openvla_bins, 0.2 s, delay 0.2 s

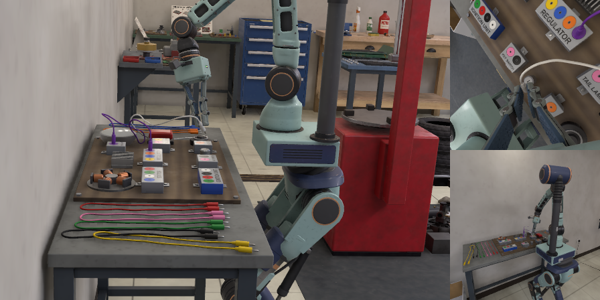R -71 -90 1973, 18 98 -7, -92 20 34, 11. Base. Camera 548, 5 -97 -25

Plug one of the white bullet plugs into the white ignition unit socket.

131 137 94 110 105 136 0 128 128 128
